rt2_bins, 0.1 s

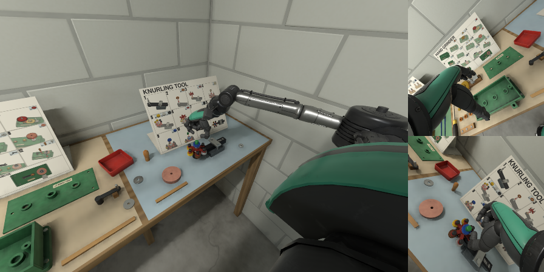R 504 -349 984, 1 1 -100, 93 37 1, 16, tips 17 23 107, 18 66 108, 6 43 74, -10 41 66, -21 39 59. L 439 264 1102, 0 0 -100, -100 0 0, 96, tips 15 12 123, 21 -106 124, 4 -106 125, -13 -107 122, -28 -104 102. Base. Head -38 34. Camera 102 -54 1367, 61 -50 -61, -61 -79 4

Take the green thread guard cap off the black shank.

0 128 128 126 128 128 128 255 128 126 129 127 131 129 128 128 128 128 128 128 128 128 128 128 128 128 128 128 128 0 128 128 128 128 128 128 128 128 128 128 128 128 128 128 128 128 128 128 128 128
